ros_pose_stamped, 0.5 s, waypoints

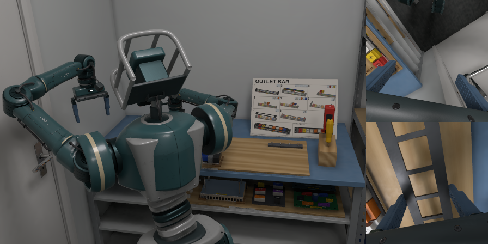R 554 -335 79, 1 -1 -100, 73 -69 1, 75. L 404 103 315, 0 0 -100, 0 100 0, 110. Base. Camera -1005 458 836, 82 -44 -38, -49 -87 -6
right_pose: {position: {x: 0.5542, y: -0.3353, z: 0.0791}, orientation: {x: 0.918, y: 0.395, z: 0.003, w: 0.005}}
right_gripper: {position: 0.0754}
left_pose: {position: {x: 0.4038, y: 0.1031, z: 0.3150}, orientation: {x: 0.000, y: -1.000, z: 0.000, w: 0.000}}
left_gripper: {position: 0.1100}
base: {forward: 0.0000, left: 0.0000, turn_left: 0.000}

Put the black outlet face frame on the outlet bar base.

right_pose: {position: {x: 0.4595, y: -0.2462, z: 0.0792}, orientation: {x: 0.918, y: 0.397, z: 0.001, w: 0.002}}
right_gripper: {position: 0.0656}
left_pose: {position: {x: 0.4036, y: 0.1035, z: 0.3153}, orientation: {x: 0.000, y: -1.000, z: 0.000, w: 0.000}}
base: {forward: 0.0002, left: 0.0001, turn_left: 0.000}
